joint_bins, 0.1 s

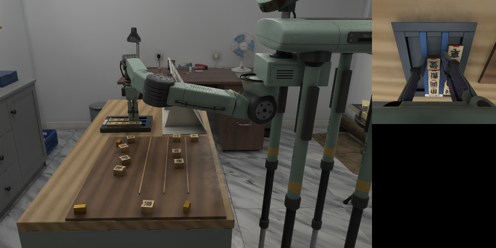R joints -17 102 85 88 78 95 105, 714 -261 44, 0 0 -100, -4 100 0, 33. Torso joints 608. Base. Camera 488 1073 508, -1 -94 -35, -100 1 0

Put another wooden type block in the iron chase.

124 130 126 130 126 130 128 70 128 128 128 128
